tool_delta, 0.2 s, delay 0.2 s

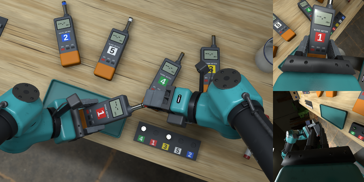R 36 743 138, -85 46 25, 44 89 -14, 12. L -104 791 106, 78 58 22, 26 0 -96, 55. Camera 920, 0 98 21, 100 0 0

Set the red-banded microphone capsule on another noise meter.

R500502500469500555496 L500500500500499500490
